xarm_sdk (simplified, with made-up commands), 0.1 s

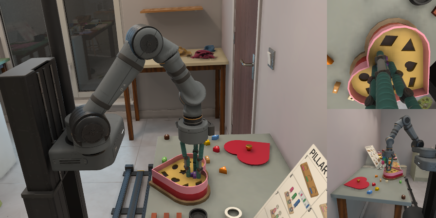R 424 -6 60, 0 0 -100, -26 -96 0, 26. Base. Camera 404 -950 696, -7 92 -38, 100 6 -6
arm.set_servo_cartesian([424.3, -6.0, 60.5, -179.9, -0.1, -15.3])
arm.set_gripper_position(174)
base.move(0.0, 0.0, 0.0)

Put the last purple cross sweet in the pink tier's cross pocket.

arm.set_servo_cartesian([424.2, -6.0, 60.3, -179.9, -0.1, -15.3])
arm.set_gripper_position(242)
base.move(0.0, -0.2, 0.0)
